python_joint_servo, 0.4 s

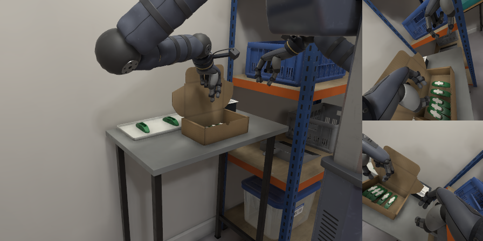R joints -12 13 -19 137 8 -76 13, 380 -96 200, 8 18 -98, 96 26 13, 28, tips 15 25 124, 24 68 125, 6 68 125, -10 40 66, -21 39 59. L joints 15 50 -52 127 27 -50 24, 390 108 156, 7 -10 -99, -75 65 -12, 27, tips 15 -26 124, 24 -68 125, 6 -67 125, -10 -41 64, -22 -40 58. Torso joints 854. Base. Camera -463 558 395, 88 -34 -33, -36 -93 0
right.servo_j([-0.218, 0.223, -0.333, 2.393, 0.144, -1.319, 0.233])
right.gripper.move(0.028)
right.move_thumb(0.015, 0.025, 0.124)
right.move_index(0.024, 0.068, 0.125)
right.move_middle(0.006, 0.068, 0.125)
right.move_ring(-0.010, 0.040, 0.066)
right.move_little(-0.021, 0.039, 0.059)
left.servo_j([0.270, 0.874, -0.910, 2.212, 0.466, -0.880, 0.424])
left.gripper.move(0.027)
left.move_thumb(0.015, -0.026, 0.124)
left.move_index(0.024, -0.068, 0.125)
left.move_middle(0.006, -0.067, 0.125)
left.move_ring(-0.010, -0.041, 0.064)
left.move_little(-0.022, -0.040, 0.058)
torso.move(0.854)
base.move(0.000, 0.000, 0.000)

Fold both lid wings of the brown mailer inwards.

right.servo_j([0.028, 0.216, -0.437, 2.246, 0.180, -1.328, 0.423])
right.move_ring(-0.010, 0.040, 0.067)
left.servo_j([-0.036, 0.933, -0.619, 2.404, 0.157, -1.023, 0.960])
left.move_index(0.024, -0.067, 0.125)
left.move_ring(-0.010, -0.041, 0.065)
left.move_little(-0.021, -0.040, 0.059)
